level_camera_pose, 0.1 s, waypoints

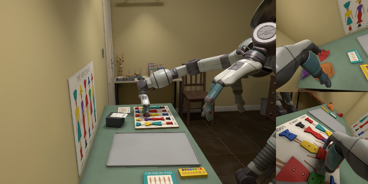R 54 628 1571, 0 100 -2, 4 -2 -100, 31, tips 23 24 135, 24 95 138, 9 55 79. L 278 242 639, -2 100 -1, 93 3 36, 119, tips 22 14 152, 30 -130 154, 6 -130 154. Base. Camera 645, -1 26 96, 100 2 0
R513657643500600498504498400031t500500500i500500500m500500500 L569561410498600499593503536119t500500500i500500500m500500500 B500500500

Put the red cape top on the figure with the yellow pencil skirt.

R513657643500600496504496400034t500496502m500499500
